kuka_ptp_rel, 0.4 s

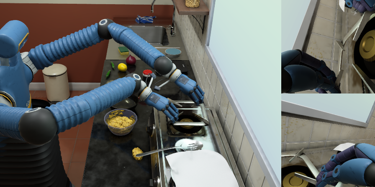R joints 135 44 -118 109 -129 80 -49, 856 -263 192, 57 10 -82, 53 -80 28, 0, tips 14 36 144, 22 45 141, 6 49 143, -10 51 138. L joints 124 10 -109 73 72 -36 21, 976 -151 193, 55 8 -83, -54 79 -29, 0, tips 14 -35 143, 23 -48 143, 6 -49 143, -10 -42 138. Torso joints 221. Camera 678 -1351 989, 2 85 -53, 100 -2 2

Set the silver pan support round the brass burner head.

R: PTP_REL {A1 -0.63, A2 3.25, A3 -1.13, A4 0.46, A5 -2.14, A6 -3.21, A7 -2.04}
R: SET_middle({middle_x 0.0, middle_y -1.1, middle_z -0.9})
R: SET_ring({ring_x 0.1, ring_y -1.1, ring_z -0.8})
L: PTP_REL {A1 -0.93, A2 -2.87, A3 -0.56, A4 -1.60, A5 -2.50, A6 -0.70, A7 3.90}
L: SET_thumb({thumb_x 0.9, thumb_y -0.1, thumb_z 0.1})
